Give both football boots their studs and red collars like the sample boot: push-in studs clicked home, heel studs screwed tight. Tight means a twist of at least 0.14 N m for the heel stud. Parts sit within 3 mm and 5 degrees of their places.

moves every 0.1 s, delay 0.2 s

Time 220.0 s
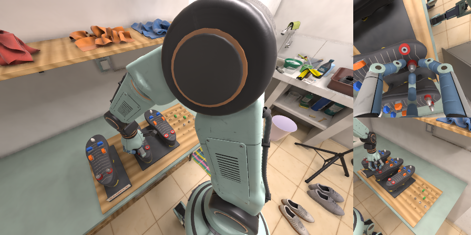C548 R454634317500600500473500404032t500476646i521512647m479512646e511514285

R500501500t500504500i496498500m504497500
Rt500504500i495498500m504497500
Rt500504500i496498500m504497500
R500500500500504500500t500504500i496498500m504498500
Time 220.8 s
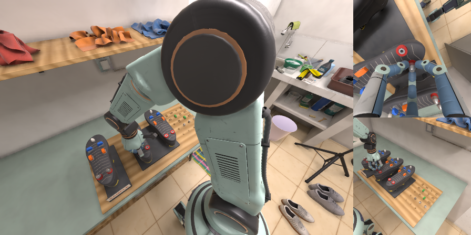C548 R454634317500600500443500418016t500484647i513507648m486509647e511514285

R500501500500552500500t500513494i484493490m516489490
R500500500499553500500t500513494i483492490m516488490
R500500500499553500500t500512494
R500500500500552500500i484493491
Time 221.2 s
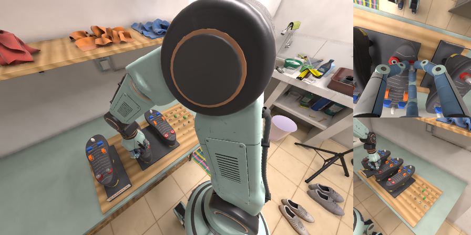C548 R454635317500600500401500484013t500485646i512506646m487509647e511514285

R500500500500552500500
R500500500500553500500m515488490
R500500500500552500500
R501500500500553500500
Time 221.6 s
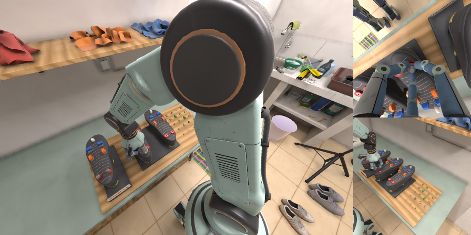C548 R454635317500600500420500560013t500486646i512506646m487509646e511514285

R501500500500554500500
R501500500500551500500
R501500500500544500500i483495490m514486490
R501500500500536500500
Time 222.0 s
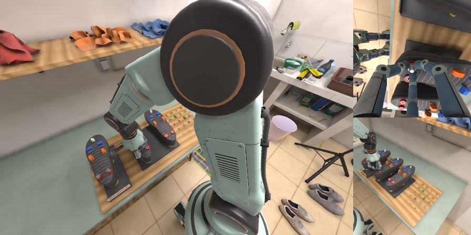C548 R454635317500600500487500599013t500486646i513505646m488510646e511514285

R501500500500532500500i481498490m512484490
R501499499500529500500
R501499499500522500500
R500500500500499500500i480499491m511483491
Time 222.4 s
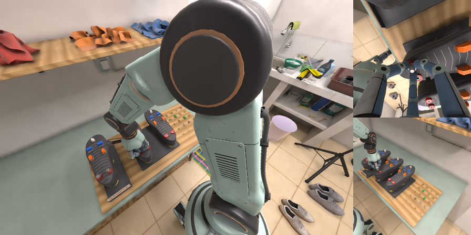C548 R454635317500600500537500593013t500486646i514504646m489510646e511514285

hold
Ri479500491
hold
hold
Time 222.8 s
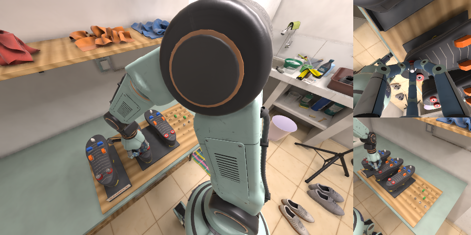C548 R454635317500600500536500593013t500486646i513507646m488508646e511514285

Rt500510495i484494492m513489492
R501499500t500505498i492498497m505493497
R501498500t500499500i501500500m499500500
R500498500t500498500i502501500m498501500
R500496500t500496500i503503500m496502500
R500494500t500487500i511507499m488506500
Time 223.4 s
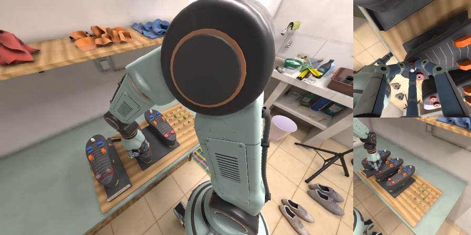C548 R454634317500600500536500593017t500484646i515507647m486509646e511514285

R500490499
R501487501500499500500i508505500m492504500
R505485507500492500500
R512486514500485500500
